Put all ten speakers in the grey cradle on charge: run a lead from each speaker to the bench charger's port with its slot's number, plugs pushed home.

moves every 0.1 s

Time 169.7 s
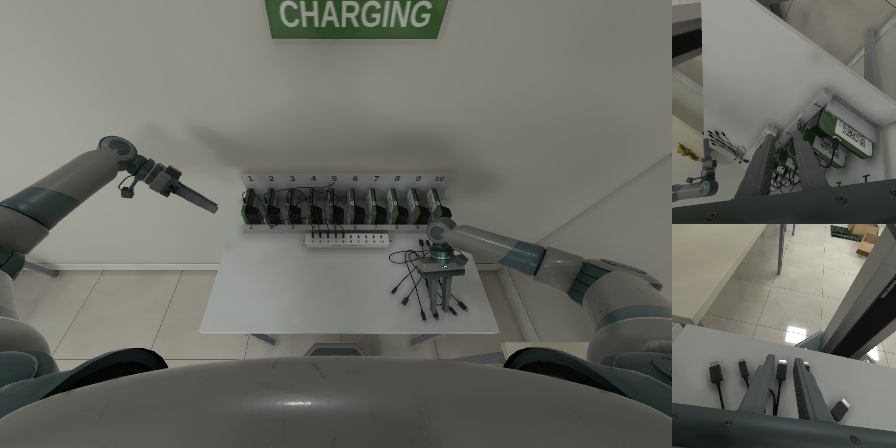C556 R581692295507571430400500491028e633610287 L399649361562578494445548568027e348584281 E500556

L520497448474474507500
L521498448474473507500
L521498450475473507500
L520500453477475507500
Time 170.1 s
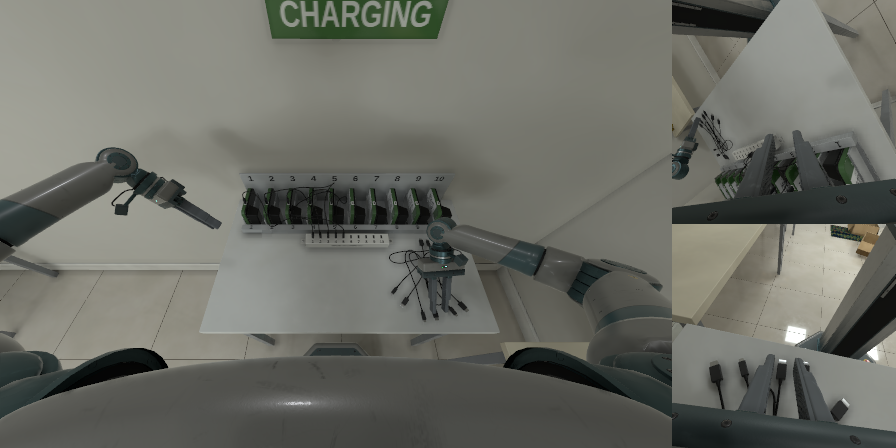C556 R581692295507572430400500491028e633610287 L406648344558581489424558531027e342579271 E500556

L517500459480478507500
L514500469485483505500
L509500478490488503500
L506499488
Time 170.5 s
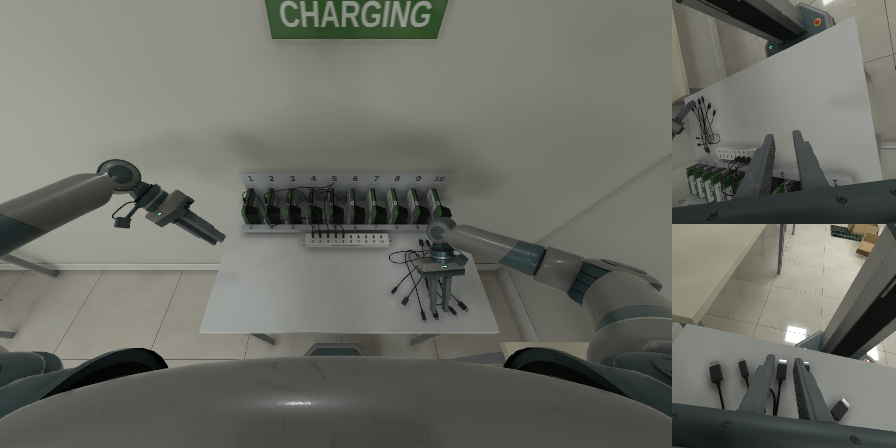C556 R581692295507572430400500491028e633610287 L411649333555582486417556501027e339576266 E500556

L502499494
L501499498499500500500
L501499499
hold
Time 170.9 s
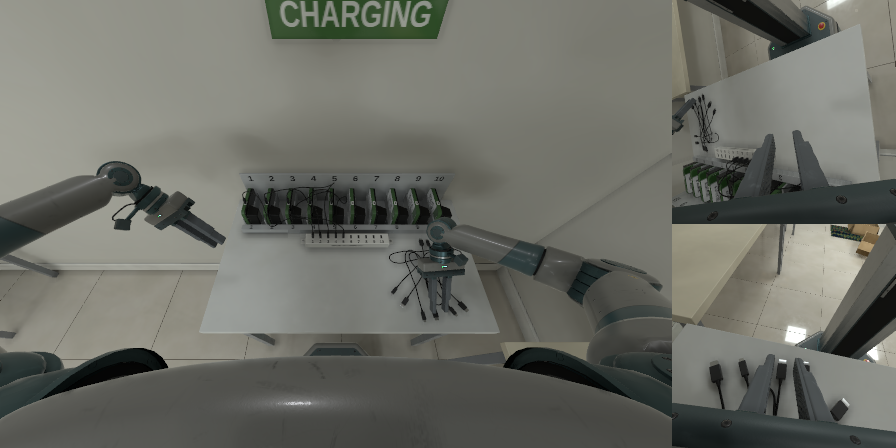C556 R581692295507572431400500491028e633610287 L411649331555582485417555498027e339576265 E500556

hold
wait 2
R502500499 L501499499
hold
hold
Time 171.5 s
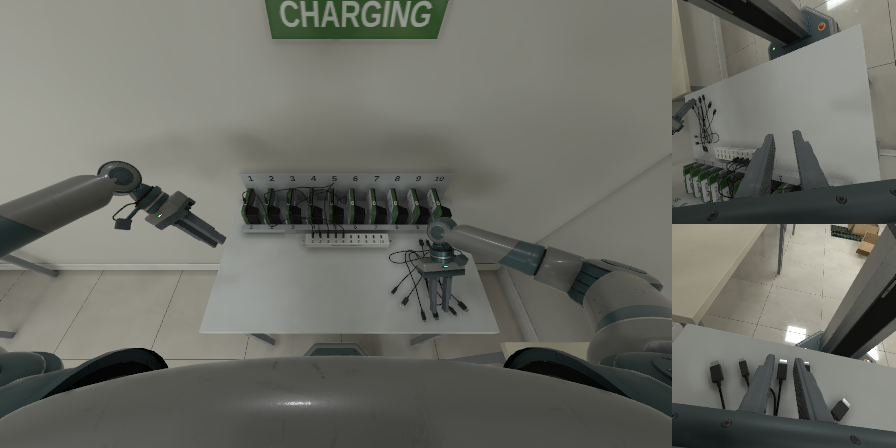C556 R582692295507572431400500491028e633610287 L411649332555582485417555498027e339576266 E500556

hold
hold
R500503499
R500506499
R500512498499499501500
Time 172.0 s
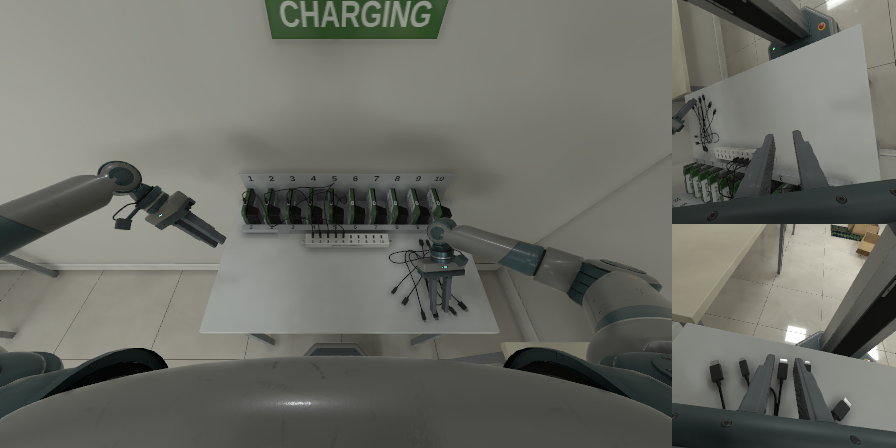C556 R582693295507572431400500491028e633611287 L411649332555582485417555498027e339576266 E500556

R500515498
R501516498
R501514499
R501510499
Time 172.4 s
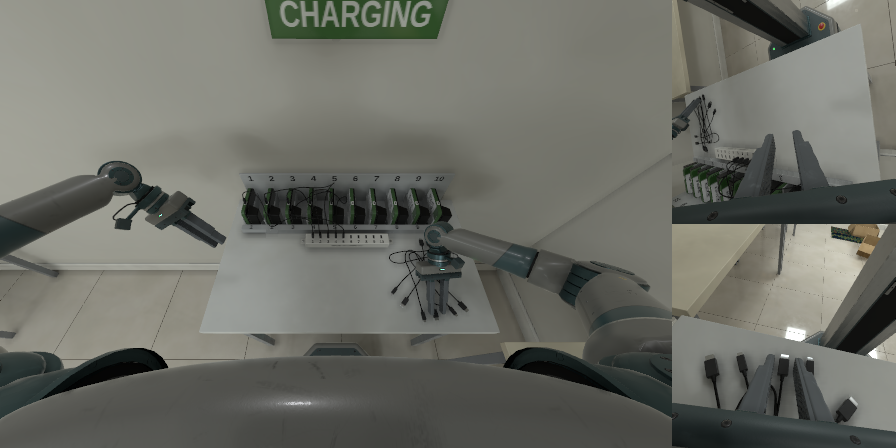C556 R582698295507571430401499490028e630613287 L411649332555582485417555498027e339576266 E500556

R500506499
hold
R500501499500500500500
R500501499500500500472
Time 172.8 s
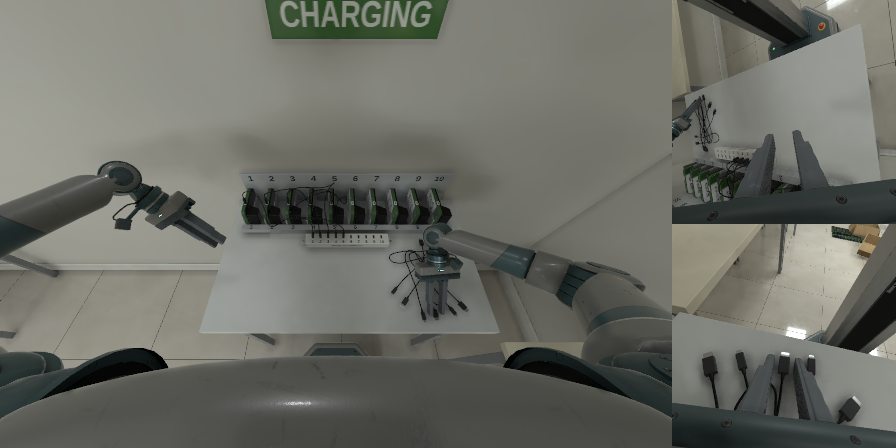C556 R582700295507571430401500490028e630614287 L411649332555582485417555498027e339576266 E500556

hold
hold
hold
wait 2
R500496499
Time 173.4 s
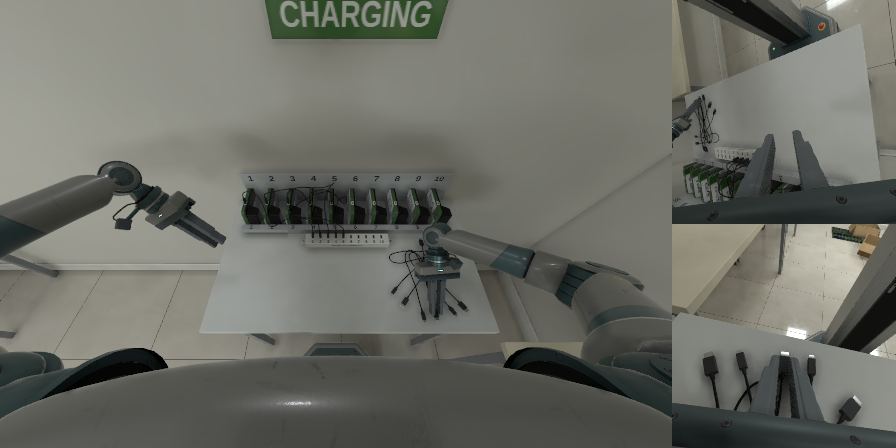C556 R582700295507571430401500490015e630614287 L411649332555582485417555498027e339576266 E500556

R500491499
R499481502500499503500
R496472505501498505500
R489463512501496510500
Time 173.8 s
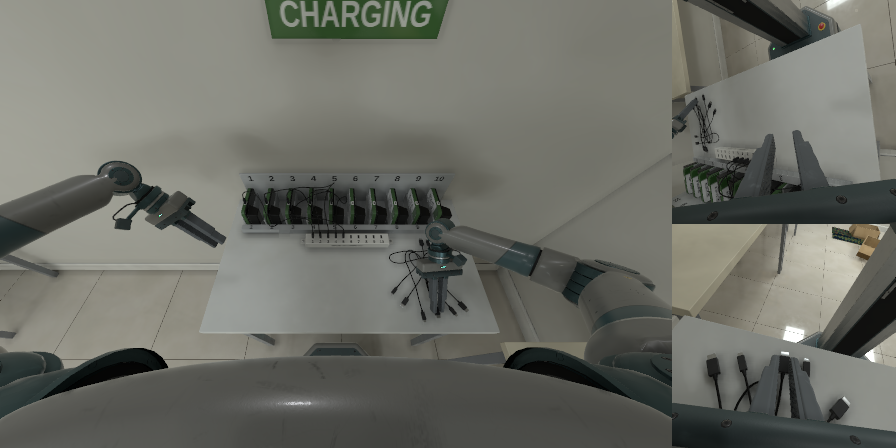C556 R581693296506572430401496488015e631612287 L411648332555582485417555498027e339576266 E500556

R480459519502494514500e505479517
R468461524503492518500e499481523
R457466525504490520500
R447473520505490521500
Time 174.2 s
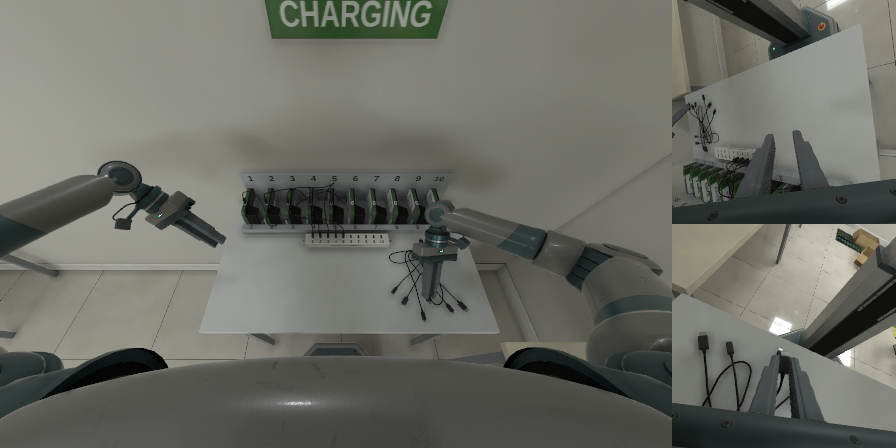C556 R569680304497574433406476478015e632606293 L411648332555582485417555498027e339576266 E500556

R440477515506489522500
R436480509507489522500
R434480506508489522500
R434478504508490521500
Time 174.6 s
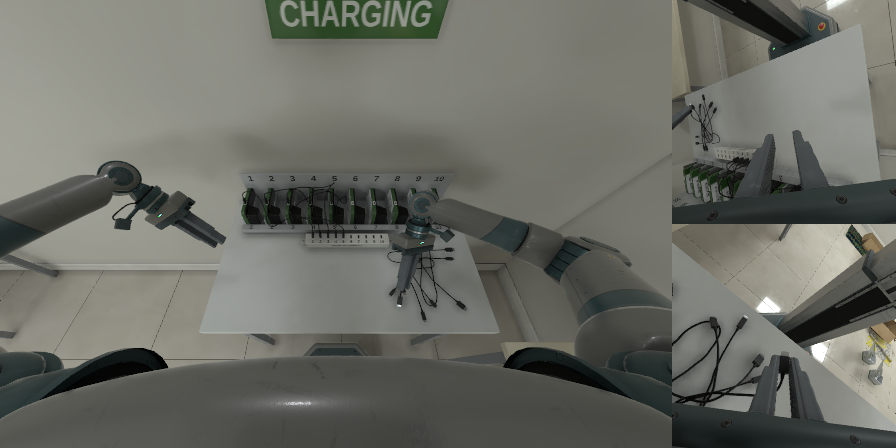C556 R547673308486577438419456463015e625608299 L411648331555582485417555498027e339576265 E500556

R434476503508490521500
R436472502509489521500
R438468502510489520500
R441463502511489520500 L501499499
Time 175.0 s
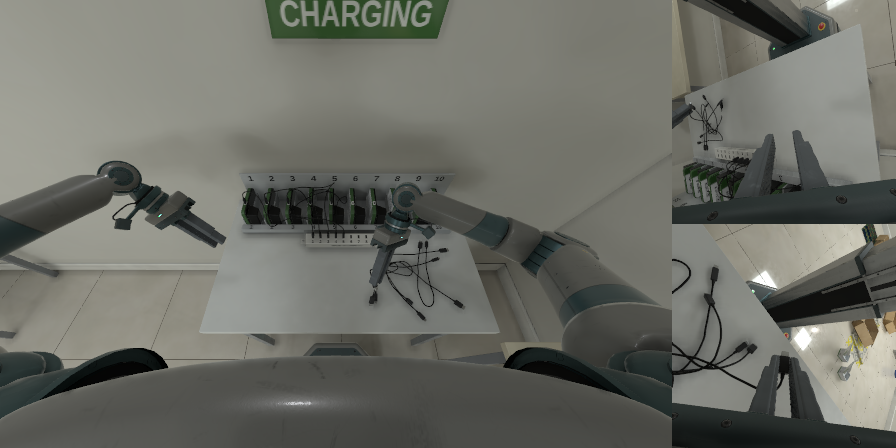C556 R524663308475579444437443447015e617612304 L411648331555582485417555498027e339576265 E500556

R443459502511489519500
R447455501511488519500
R451451501512488519500
R456446502513488519500
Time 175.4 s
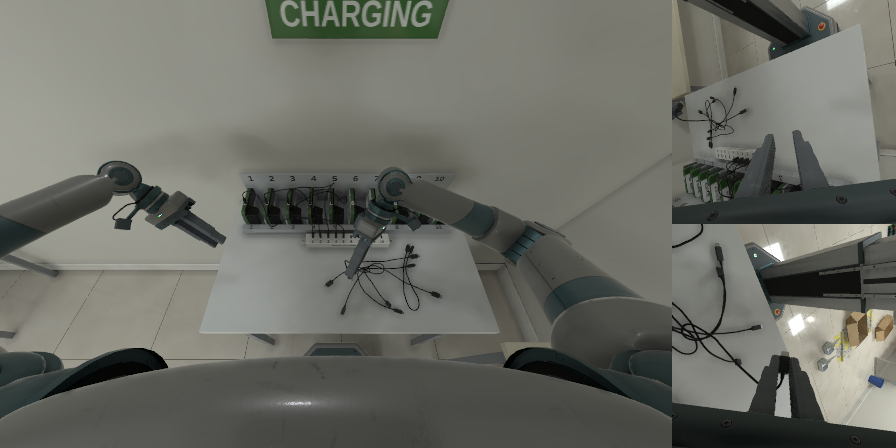C556 R506648309465580451459440432015e608612310 L411649331555582485417555498027e340576265 E500556

R460443503513489518500
R465439505514489518500
R470437506514489517500
R474435507515488517500
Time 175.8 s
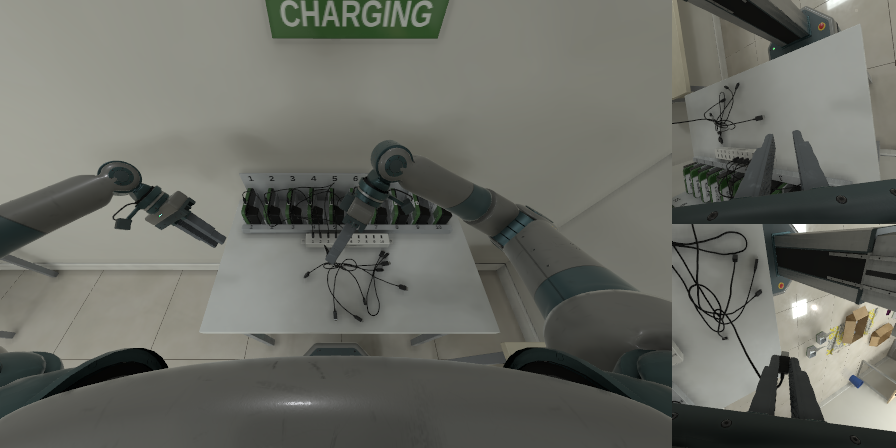C556 R494627311454579459481446418015e601607318 L412648331555582485417555498027e340576265 E500556

R479434509515489516500
R482433511516489515500
R486432512516489515500
R489432514517489515500
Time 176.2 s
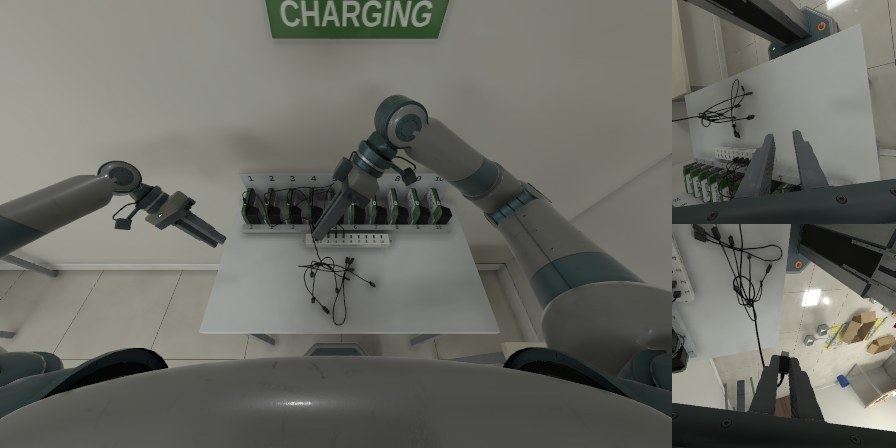C556 R487604315445577467502462408015e596598326 L412648331555582485417555498027e340576265 E500556

R492432516517489514500
R495432519518489514500
R496433520518489513500
R498438519517491512500
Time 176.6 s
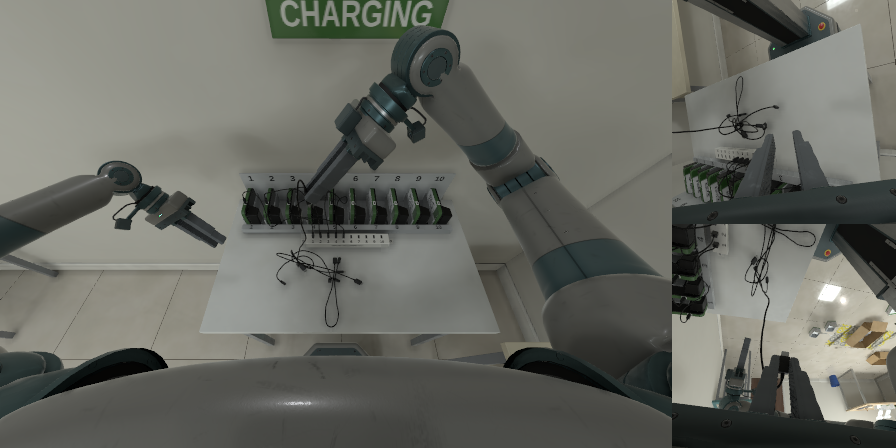C556 R485583321438574474517481403015e593586333 L412648331555582485417555498027e340576265 E500556

R499446517515492510500
R500459513512494508500
R500472509509496505500
R501485504505498503500
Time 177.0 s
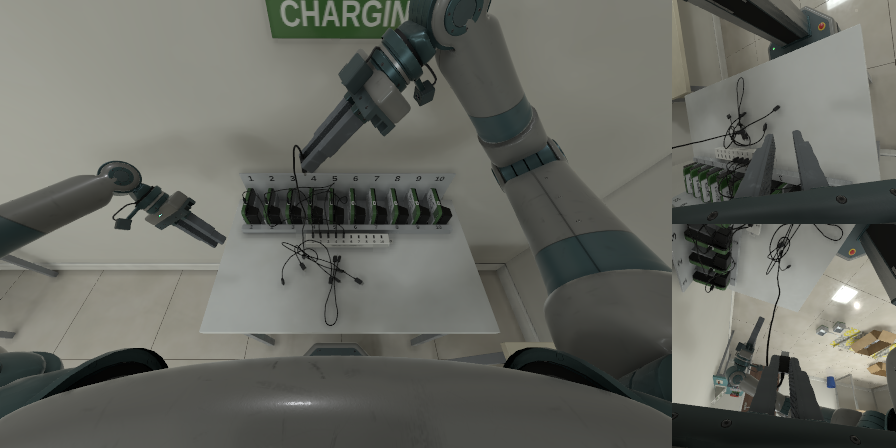C556 R484567327432571480527499404015e592577336 L412648331555582485417555498027e340576265 E500556

R501493501
hold
hold
hold
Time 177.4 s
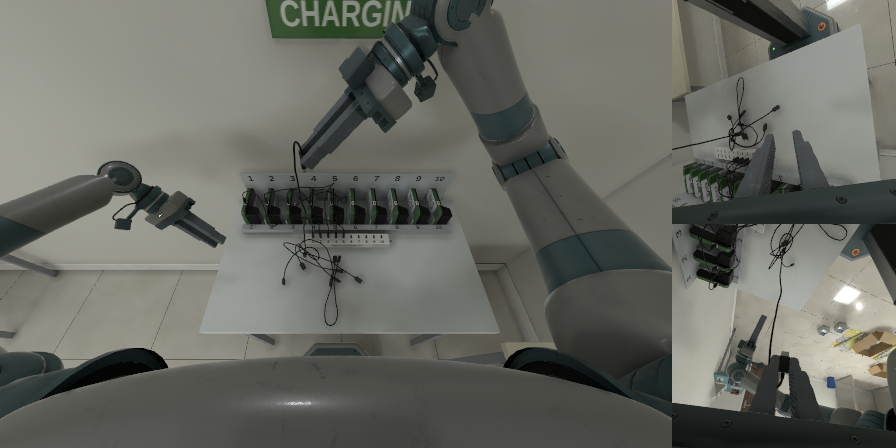C556 R484566327432571481527500404015e592576336 L412648331555582485417555498027e340576265 E500556

hold
hold
hold
hold
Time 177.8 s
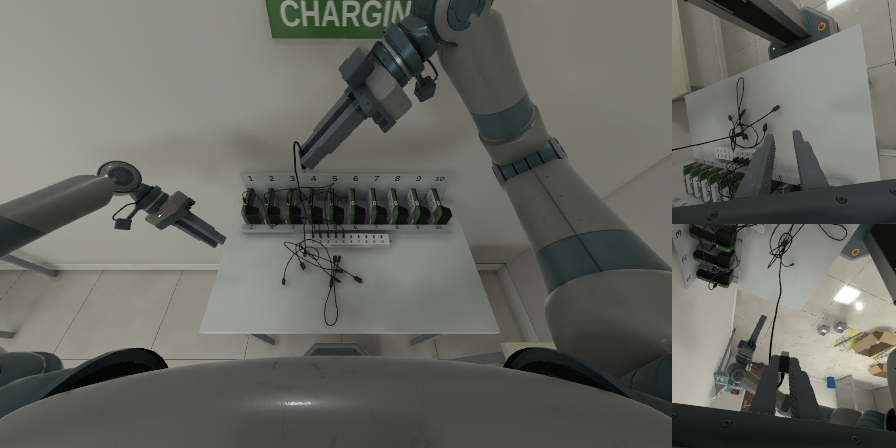C556 R484566327432571481527500404015e592576336 L412648331555582485417555498027e340576265 E500556

hold
hold
hold
hold
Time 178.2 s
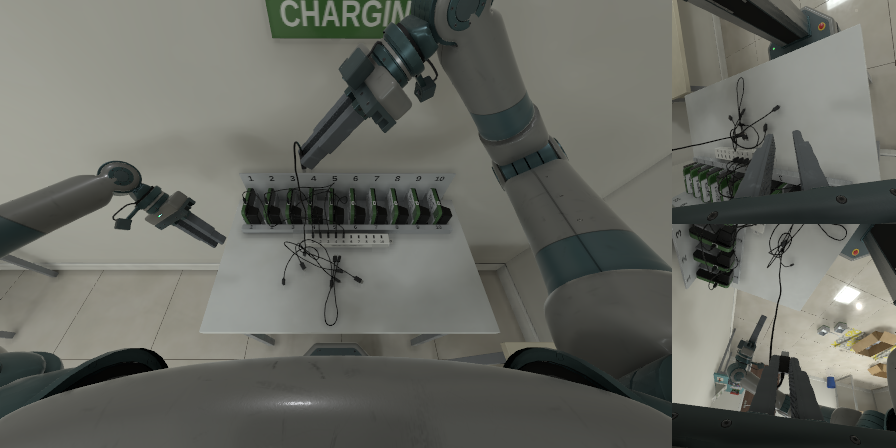C556 R484566327432571481527500404015e592576336 L412648331555582485417555498027e340576265 E500556

hold
hold
hold
hold
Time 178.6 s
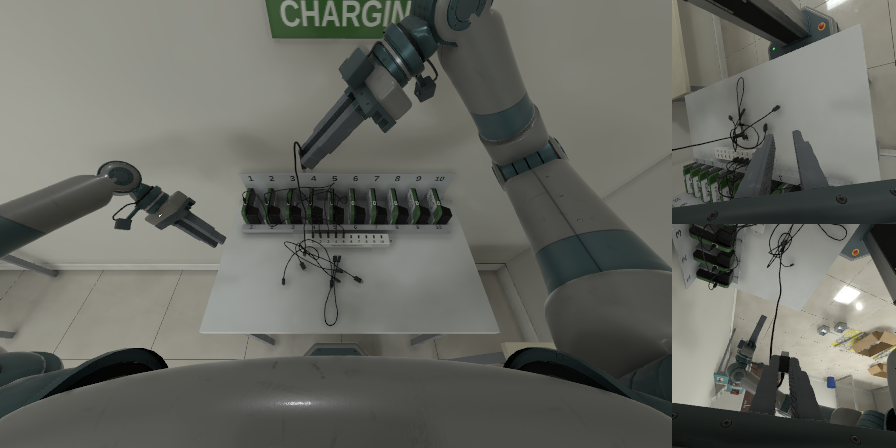C556 R484566327432571481527500404015e592576336 L412648331555582485417555498027e340576265 E500556

R501488498
R501475499
R501458499
R502448499
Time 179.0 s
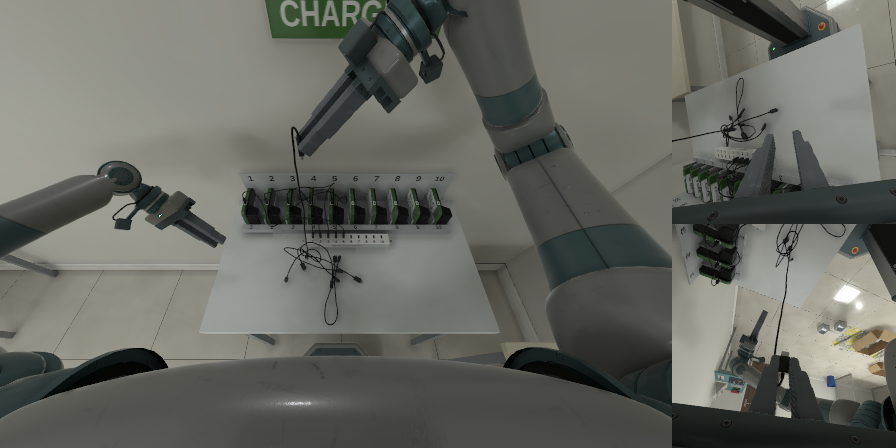C556 R484557327432571481527500404015e591571338 L412648331555582485417555498027e340576265 E500556

R502449498
R502457498
R501474498
R502487498
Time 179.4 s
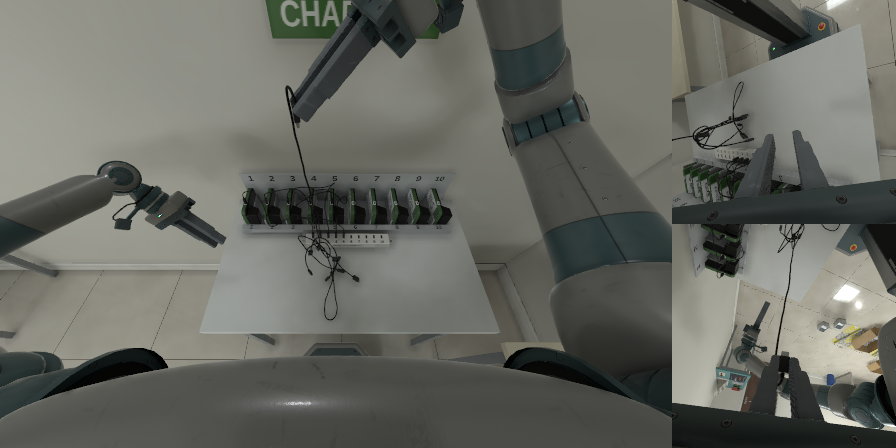C556 R484544327432571481527500404015e588559340 L412648331555582485417555498027e340576265 E500556

hold
hold
hold
hold
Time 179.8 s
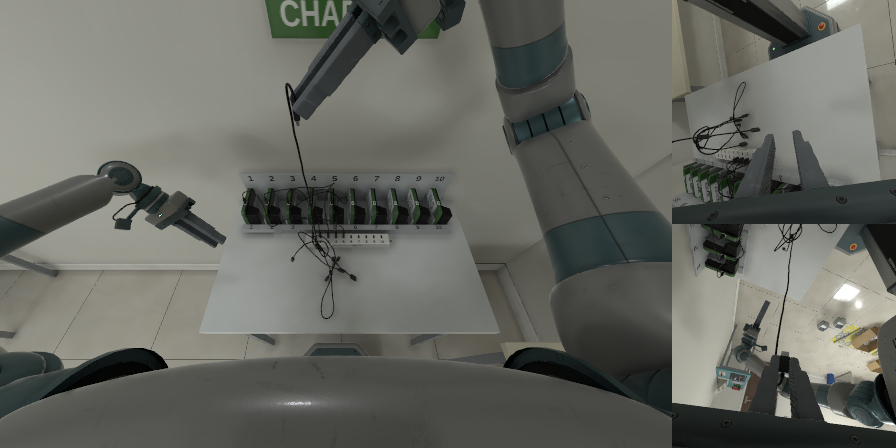C556 R484544327432571481527500404015e588558340 L412648331555582485417555498027e340576265 E500556

hold
hold
R501499499
hold
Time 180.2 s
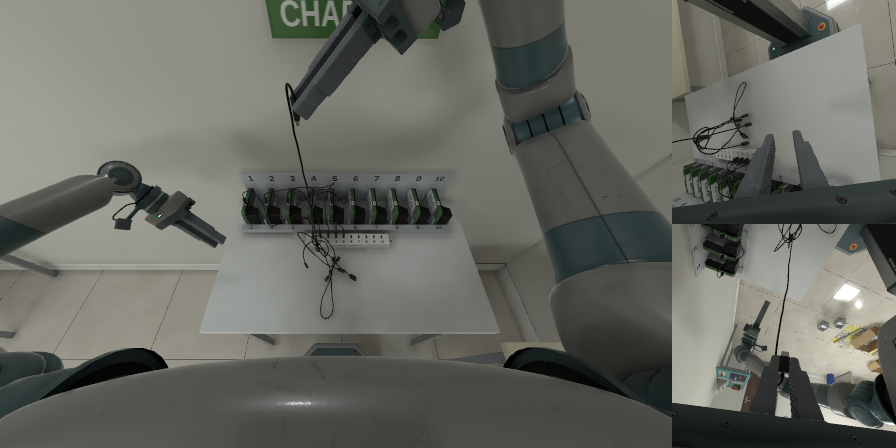C556 R484544327432571481527500404015e588558340 L412648331555582485417555498027e340576265 E500556

hold
hold
hold
hold
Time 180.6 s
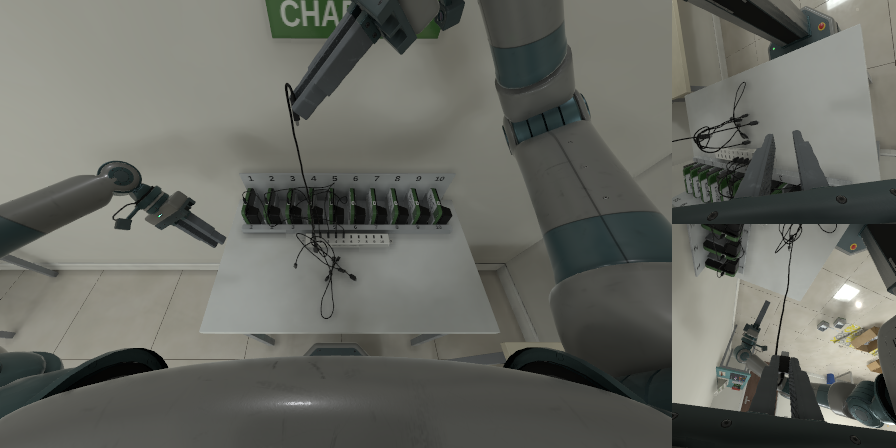C556 R484544327432571481527500404015e588558340 L412648331555582485417555498027e340576265 E500556

hold
hold
hold
hold
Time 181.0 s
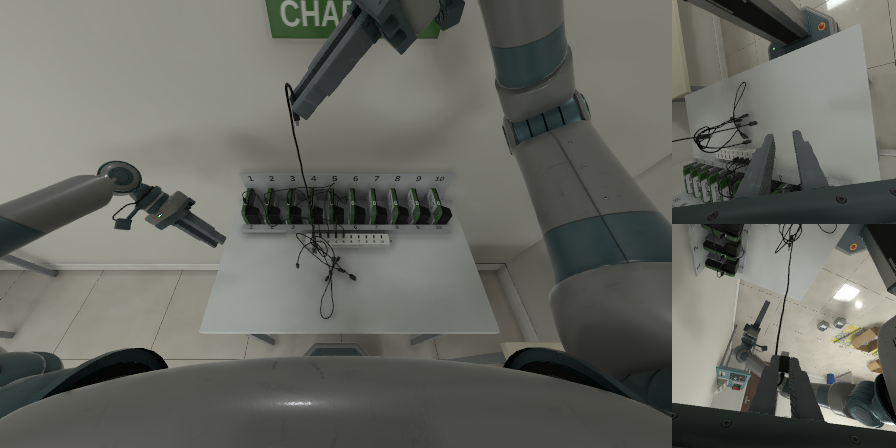C556 R484544327432571481527500404015e588558340 L412648331555582485417555498027e340576265 E500556

hold
hold
hold
hold
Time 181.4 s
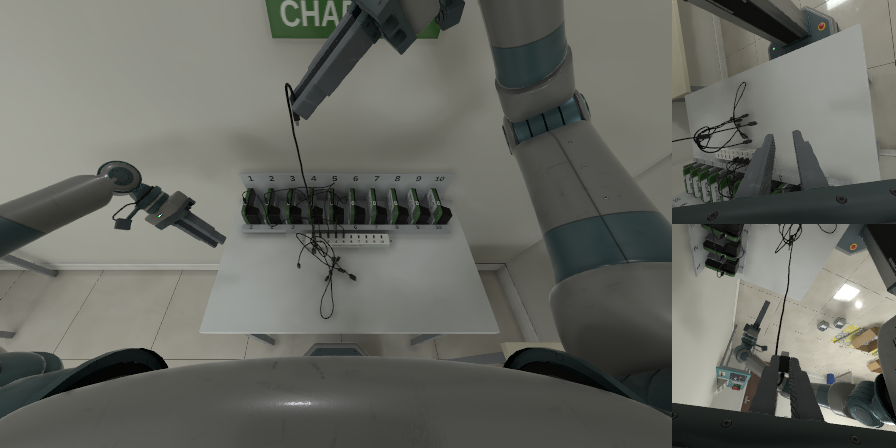C556 R484544327432571481527500404015e588558340 L412648331555582485417555498027e340576265 E500556

hold
hold
hold
hold
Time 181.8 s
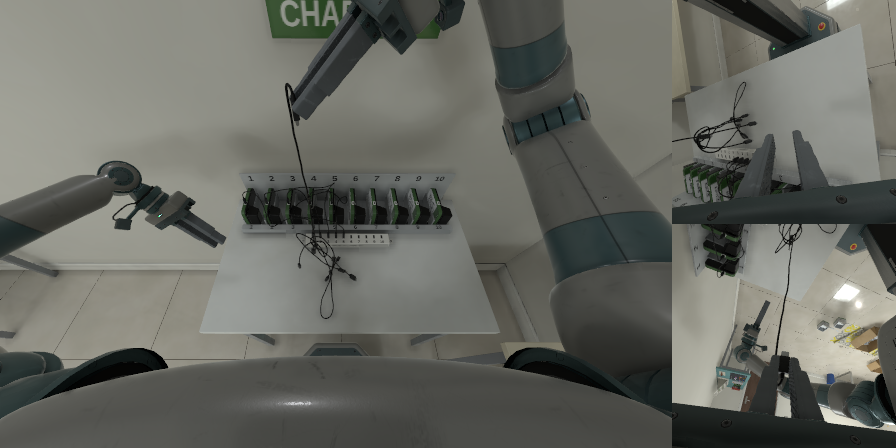C556 R484544327432571481527500404015e588558340 L412648331555582485417555498027e340576265 E500556

hold
hold
hold
R503500498
R506501498
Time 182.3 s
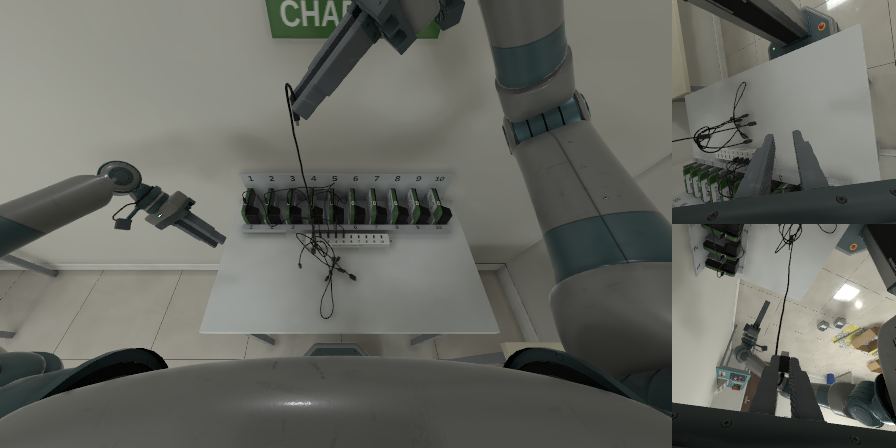C556 R484544327432571481527500404015e588558340 L412648331555582485417555498027e340576265 E500556

R510502497
R514504497
R518505496
R522507496
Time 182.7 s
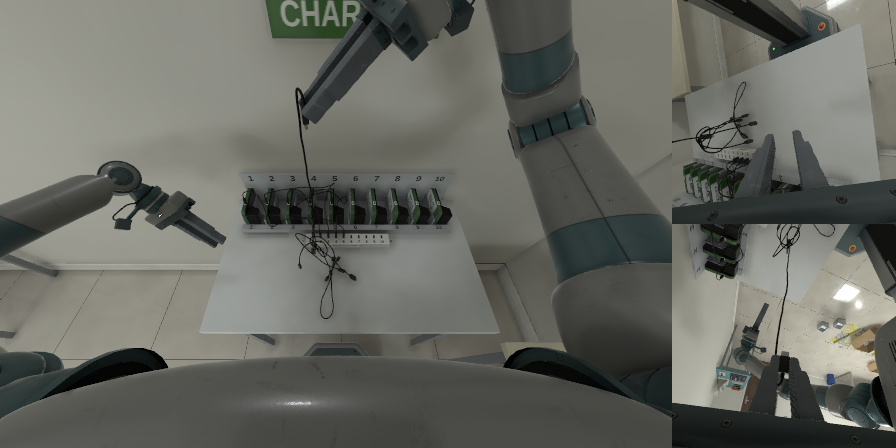C556 R488545327432570481527500404015e591560339 L412648331555582485417555498027e340576265 E500556

R527509495
R531511494
R535512494
R538513494
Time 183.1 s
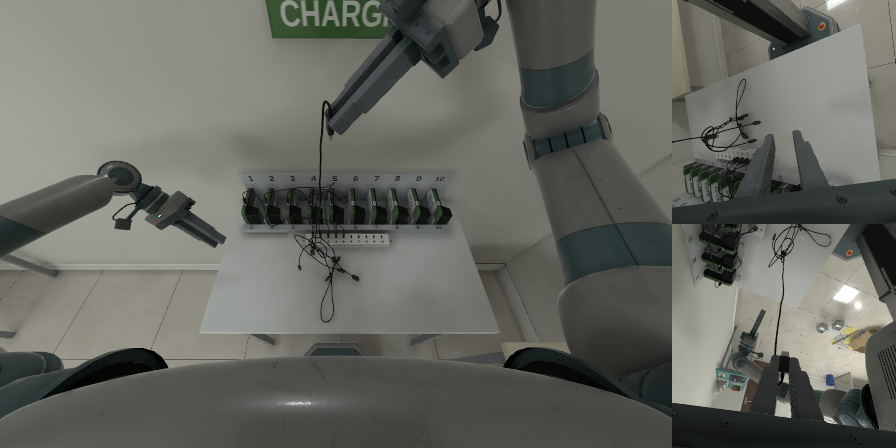C556 R498549326431570481527500404015e601564335 L412648331555582485417555498027e340576265 E500556

R539513493
R539514493
R539514493
R539514494
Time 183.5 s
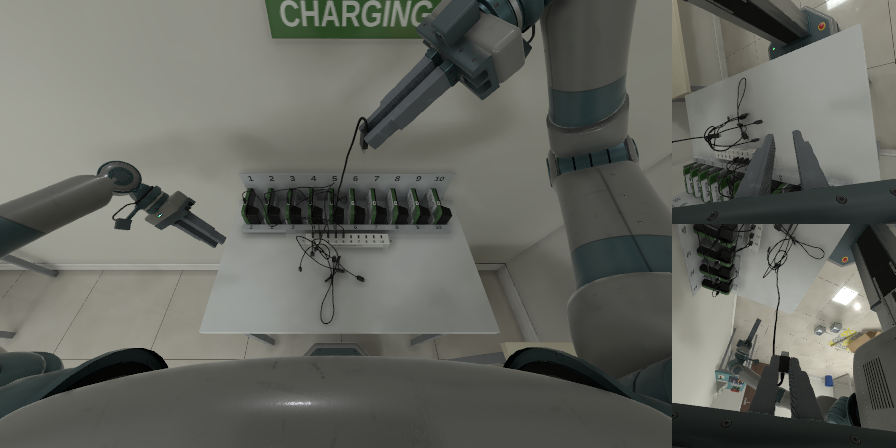C556 R511554324431570481527500404015e612570328 L411648331555582485417555498027e339576265 E500556

R539514493
R539514493
R540513493
R539514494
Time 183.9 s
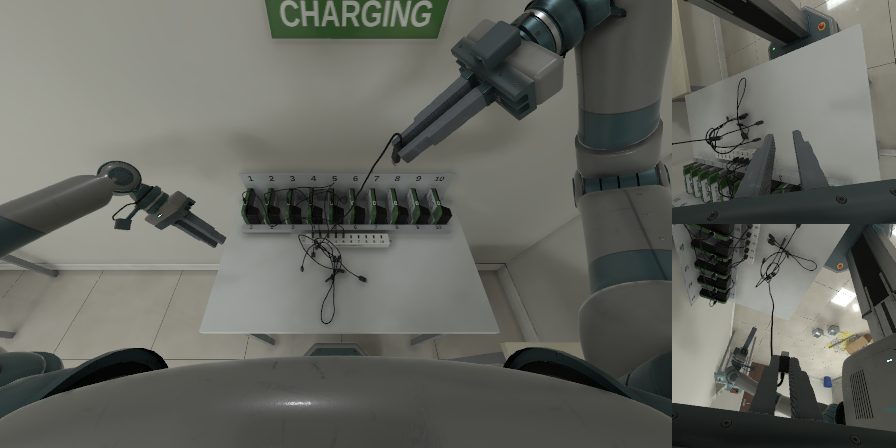C556 R524559323431570481527500404015e624575319 L411648331555582485417555498027e339576265 E500556

R538513494e526514472
R535512494e522513474
R531511494
R527510495
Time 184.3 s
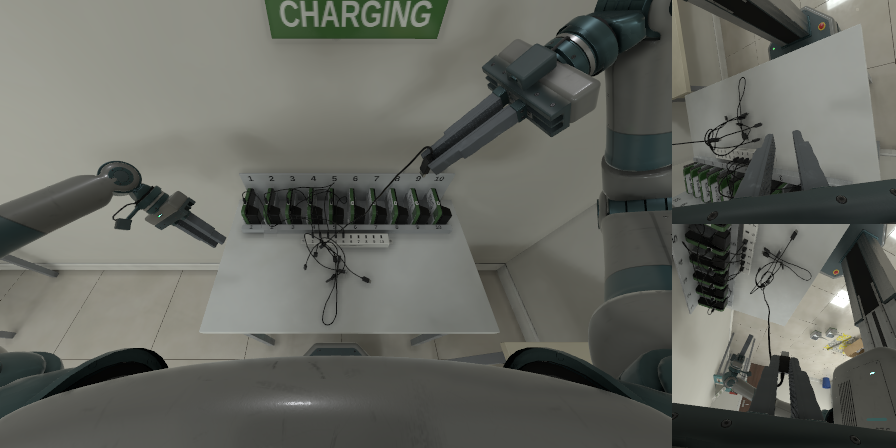C556 R536564321431570481527500404015e633580309 L411648331555582485417555498027e339576265 E500556

R522508496
R517506497
R512504497
R509502498
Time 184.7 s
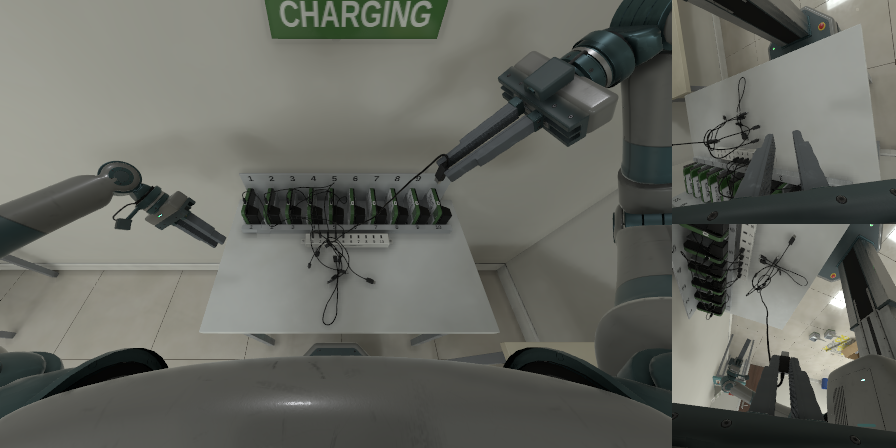C556 R542566321432570481527500404015e637581304 L411649332555582485417555498027e339576266 E500556

R505501498
hold
hold
hold
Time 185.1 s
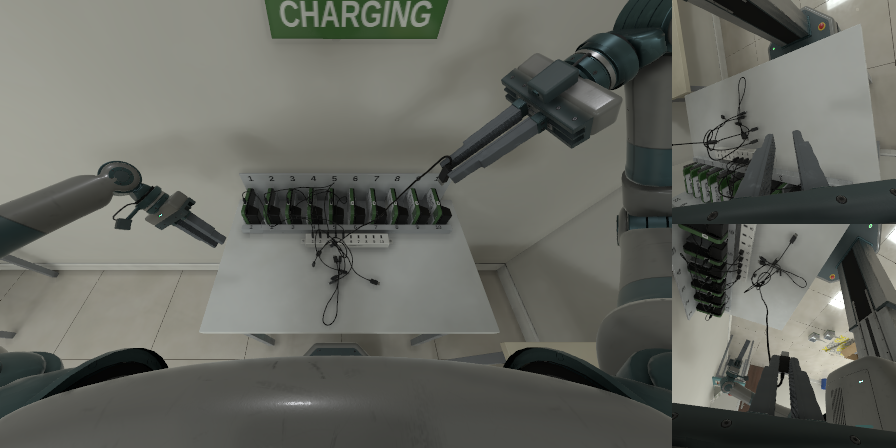C556 R544567321432570481527500404015e638582303 L411649332555582485417555498027e339576266 E500556

hold
hold
hold
hold
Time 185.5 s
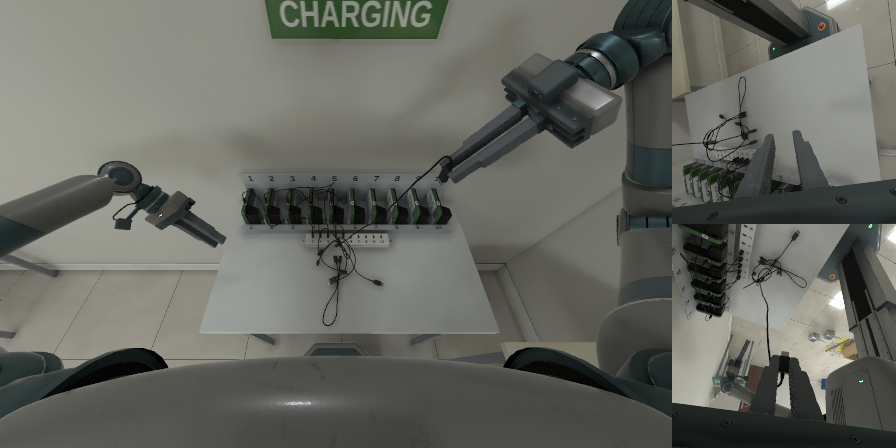C556 R544567321432571481527500404015e638582303 L411649332555582485417555498027e339576266 E500556

hold
hold
hold
hold
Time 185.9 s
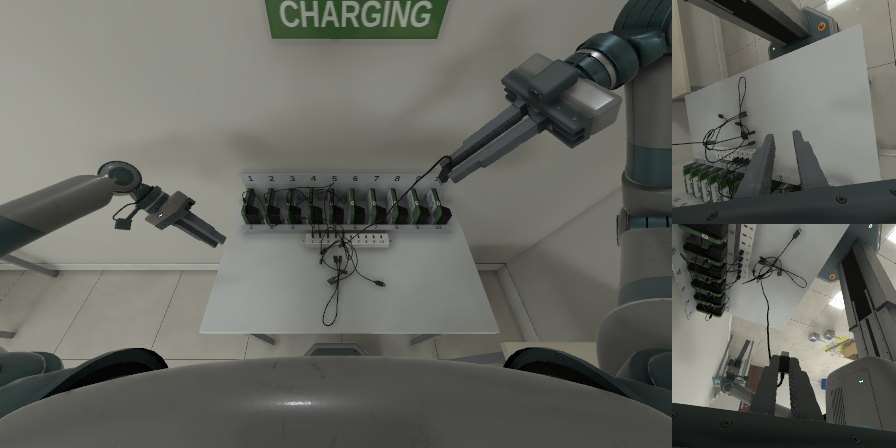C556 R544567321432571481527500404015e638582303 L411649332555582485417555498027e339576265 E500556

hold
hold
hold
hold
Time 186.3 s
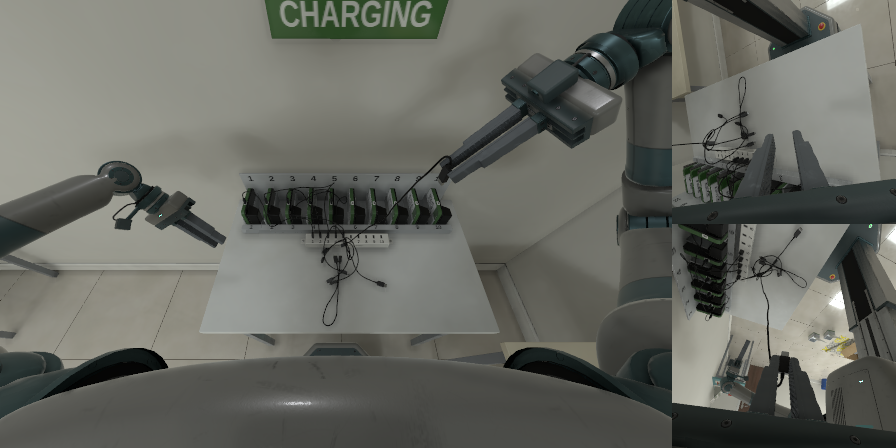C556 R544567321432571481527500404015e638582303 L411649332555582485417555498027e339576265 E500556

hold
hold
hold
hold
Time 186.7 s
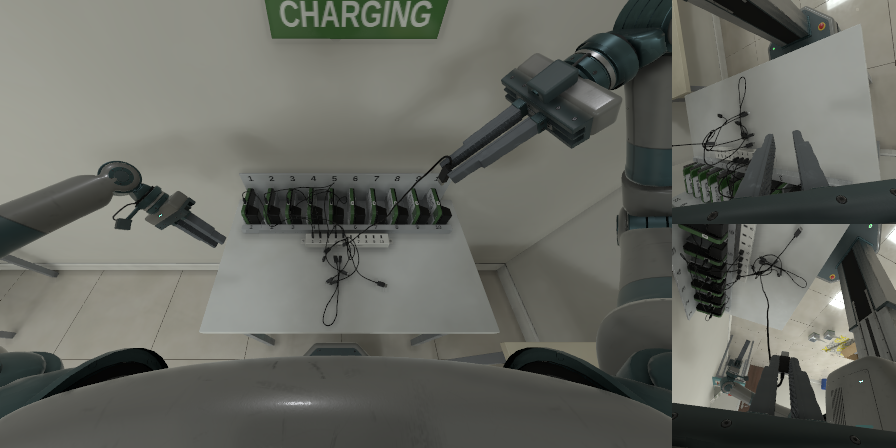C556 R544567321432571481527500404015e638582303 L411649332555582485417555498027e339576265 E500556

hold
hold
hold
hold
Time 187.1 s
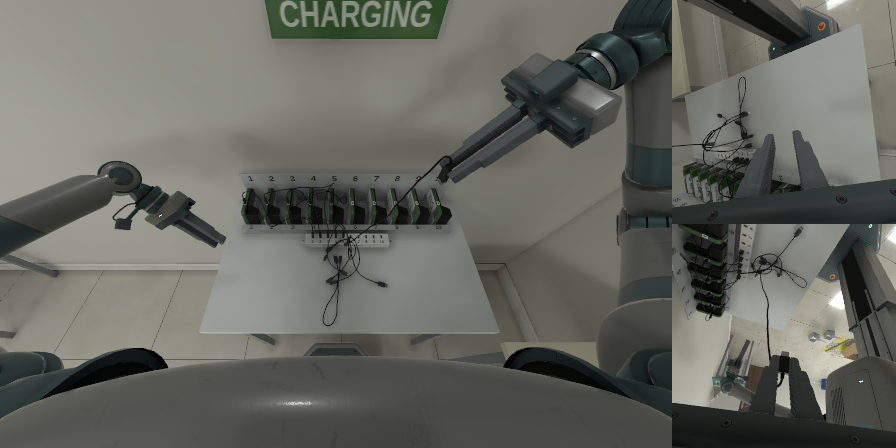C556 R544567321432571481527500404015e638582303 L411649332555582485417555498027e339576265 E500556

hold
hold
hold
hold
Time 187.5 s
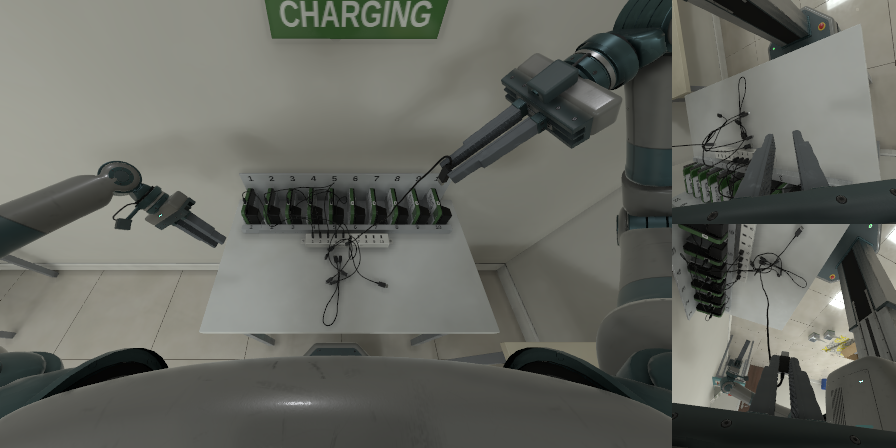C556 R544567321432571481527500404015e638582303 L411649332555582485417555498027e339576265 E500556

hold
hold
hold
hold
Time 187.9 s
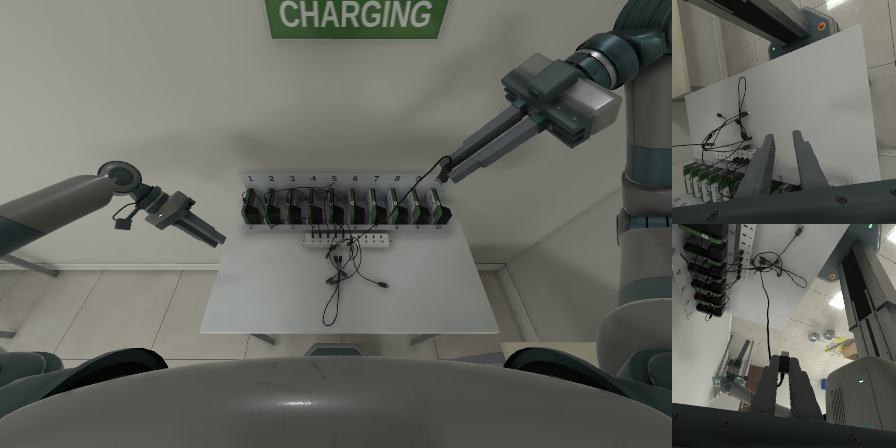C556 R544567321432571481527500404015e638582303 L411649332555582485417555498027e339576265 E500556

hold
hold
hold
hold
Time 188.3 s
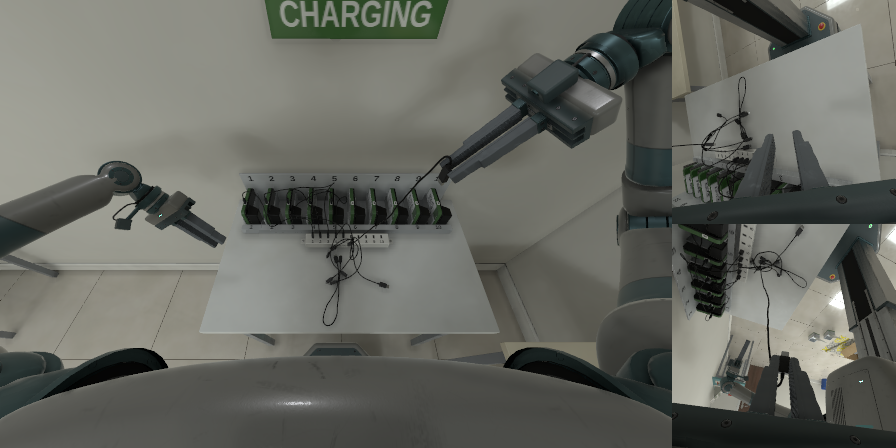C556 R544567321432571481527500404015e638582303 L411649332555582485417555498027e339576265 E500556

hold
hold
hold
hold
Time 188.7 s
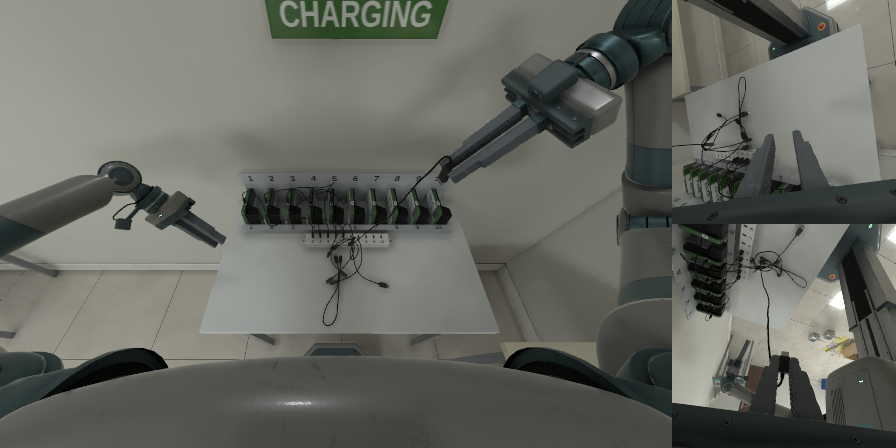C556 R544567321432571481527500404015e638582303 L411649332555582485417555498027e339576265 E500556

hold
hold
R503500498
R505501498
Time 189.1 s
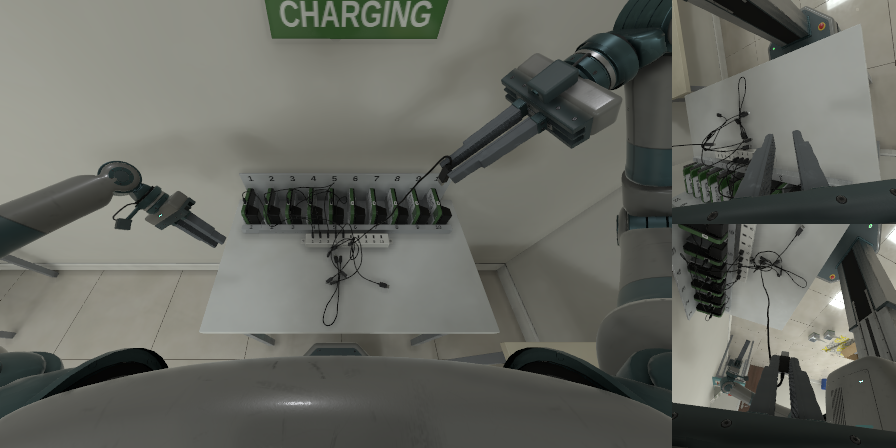C556 R544567321432571481527500404015e638582303 L411649332555582485417555498027e339576265 E500556

R509503498
R513505497
R518507497
R523509496
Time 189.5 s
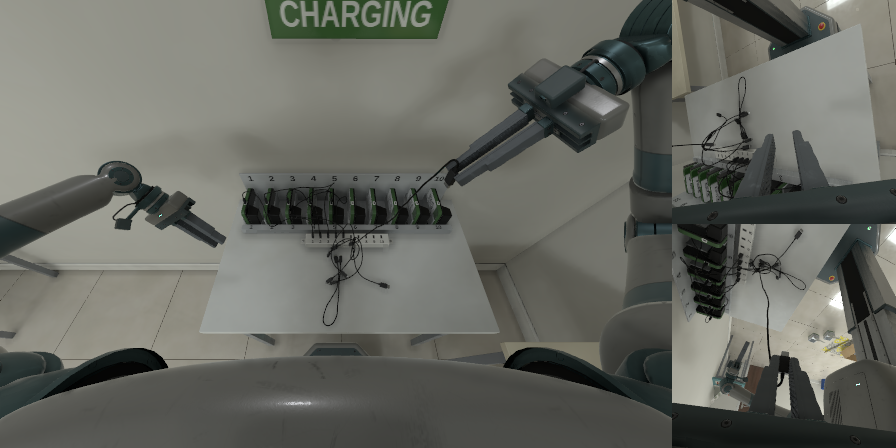C556 R547568320432570481527500404015e641583299 L411649331555582485417555498027e339576265 E500556

R527511496
R531514495
R535516495e520501465
R538517495e526490457
